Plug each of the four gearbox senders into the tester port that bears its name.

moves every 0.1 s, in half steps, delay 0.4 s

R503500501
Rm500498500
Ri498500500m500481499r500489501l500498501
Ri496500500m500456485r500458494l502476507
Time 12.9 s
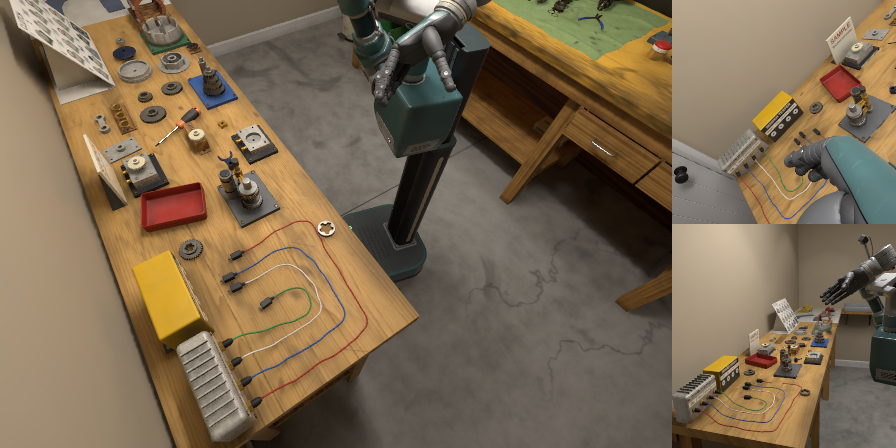C558 R538595378499545411409536519096t515488623i521606624m504606625r487607622l472604602e509586472

Ri495500500m502446462r502437467l506446496
Rm502461457r503452448l507440467
Ri498500500m502484471l504464455
Rl501491466
Rm500499494l500501486
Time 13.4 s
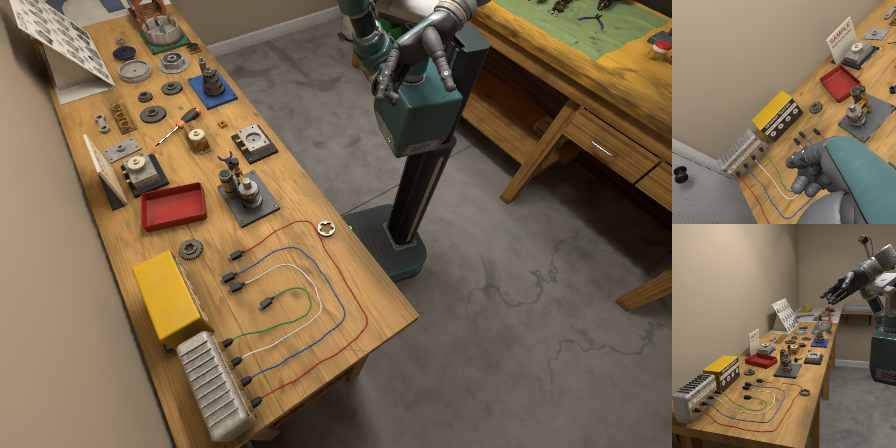C558 R538595378499545411409536519085t515488623i518605624m504570616r487574619l473587608e509586472

Rm500500495r500500495l501501494
R502494499
R502482499r500500498e500482500
R504464500r500500499e500464500
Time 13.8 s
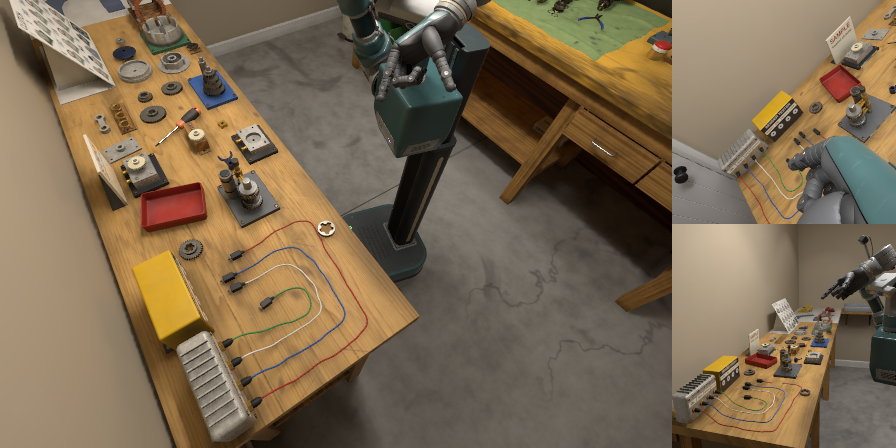C558 R538595378499545411409536519072t515488623i515605624m506543579r490540571l478538563e509586472

R504450500e502454499
R503448501e503456501
R503456501e501458502
R503460501e500458500
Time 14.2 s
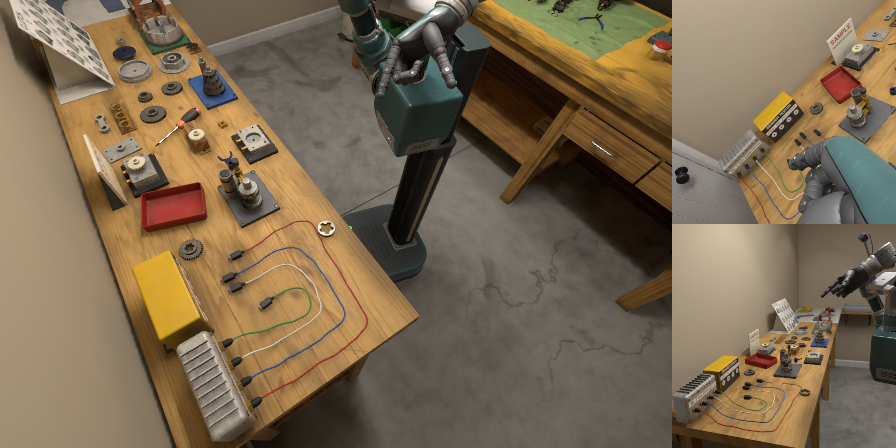C558 R538592378499545411409536519072t515488623i515606624m506543574r490540567l479539559e509585472

R502464499e497458499
R502474499e496464500
hold
hold
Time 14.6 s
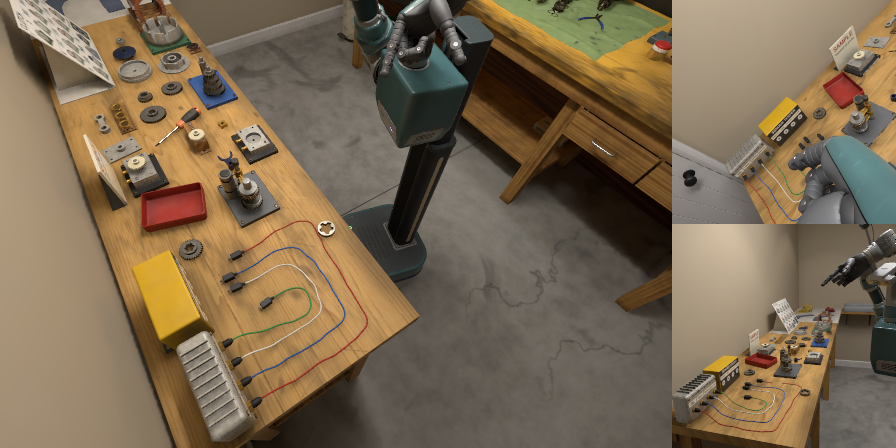C558 R538582378499545411409536519072t515488623i515606624m506543574r490540566l479539559e510576472

hold
hold
hold
B500501500
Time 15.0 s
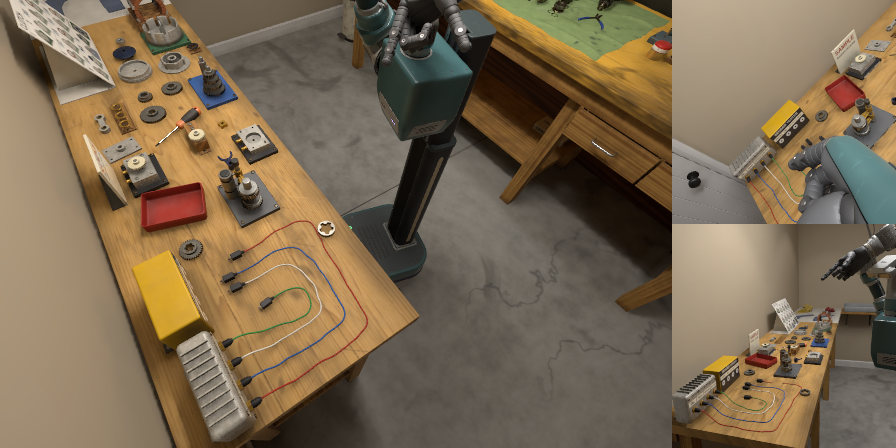C558 R538577378499545411409536519072t515488623i515606624m506543574r490540566l479539559e509569472

B500507501
B501516503
B502526505
B502535506
B502543507
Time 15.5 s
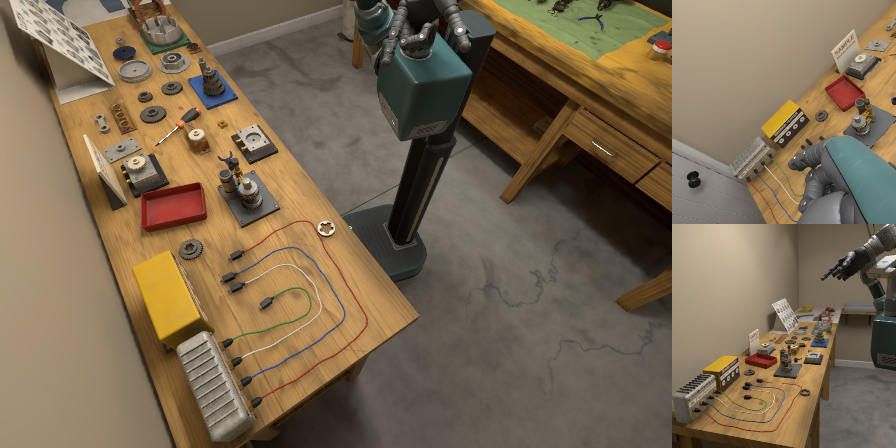C558 R538577378499545411409536519072t515488623i515606624m506543574r490540566l479539559e509569472

B503550508
B503554509
B503558510
B503560511
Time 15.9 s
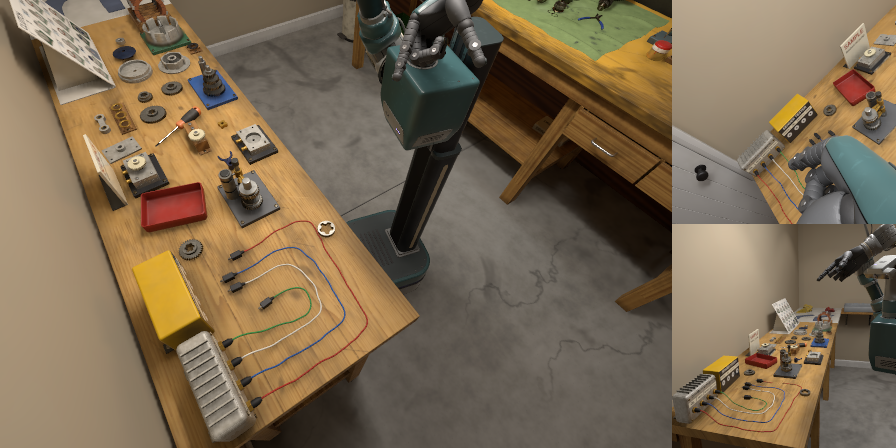C558 R543577366500545411408536518072t515488623i515606624m506543574r490540566l479539559e512569461

B503561511
B503560510
B503557509
B502553509
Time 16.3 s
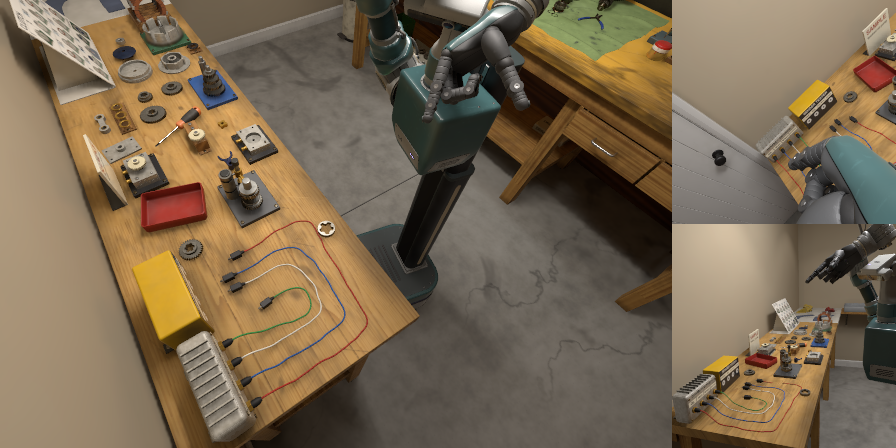C558 R552577343502545411408536515072t515488623i515606624m506543574r490540566l479539559e518569439

B502548508
B502542507
B502535506
B502526505
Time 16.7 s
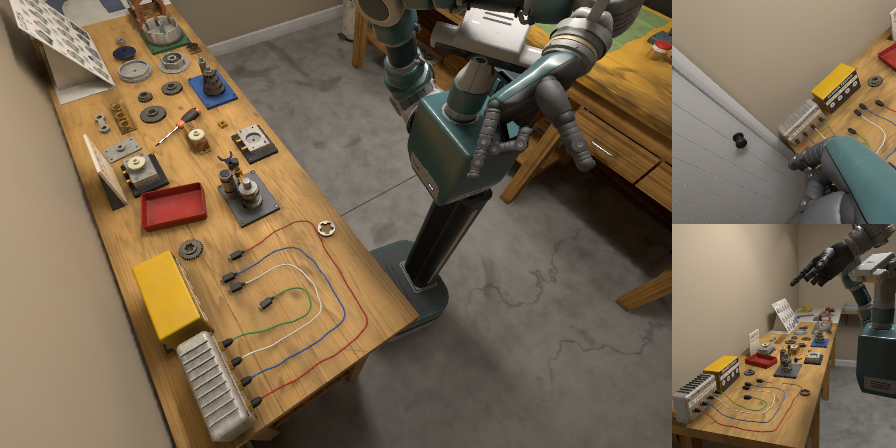C558 R563577317505545411407536513072t515488623i515606624m506543574r490540566l479539559e526569412

B501516503
B501507501
hold
hold
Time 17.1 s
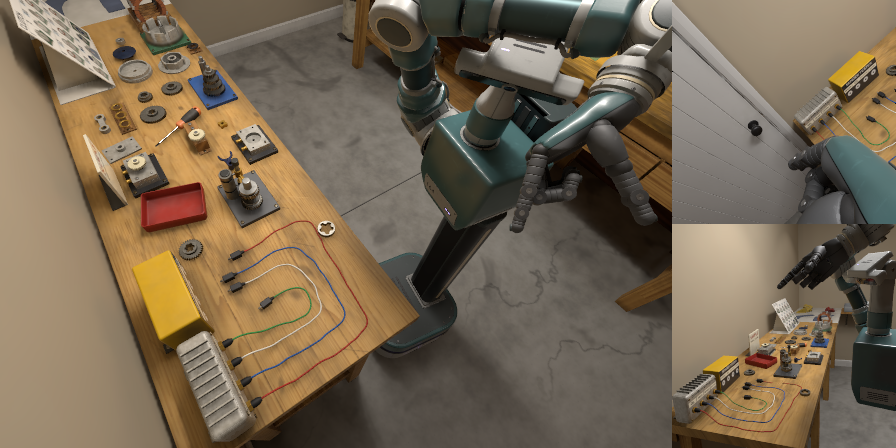C558 R571577300507545411407536511072t515488623i515606624m506543574r490540566l479539559e533569394

hold
hold
hold
hold
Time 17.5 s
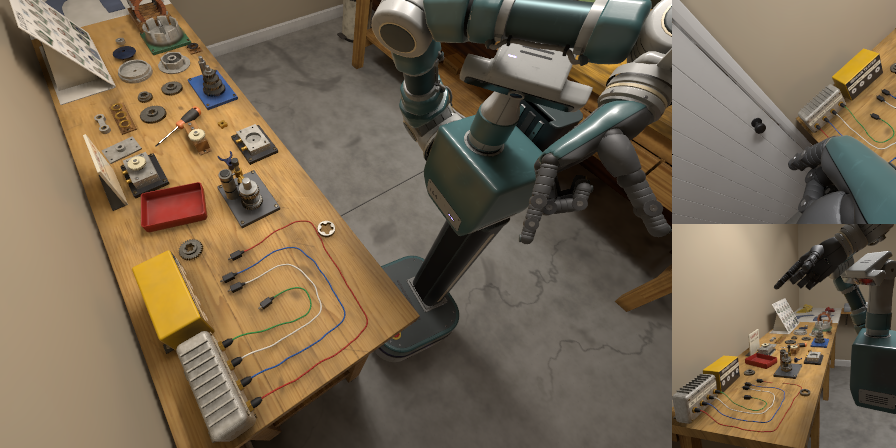C558 R572577299507545411407536511072t515488623i515606624m506543574r490540566l479539559e534569389

hold
hold
Re497504493
Re490512481
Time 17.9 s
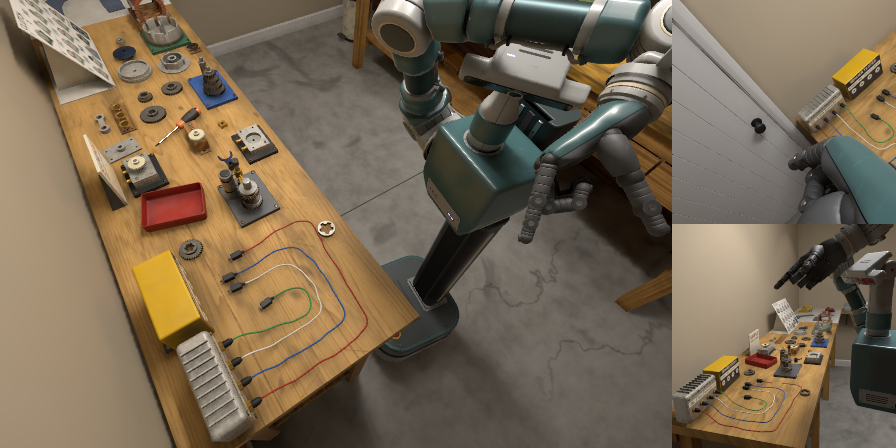C558 R572577298507545411407536511072t515488623i515606624m506543574r490540566l479539559e534569389

Re485518470
R494508501500502500500t500505501i500496501
R478526505503506501500t500510502i500490502e483504507
R458544514505510502500t500512501i500488501e472508512
R441558519506516504500t500512500i500487500e459516511
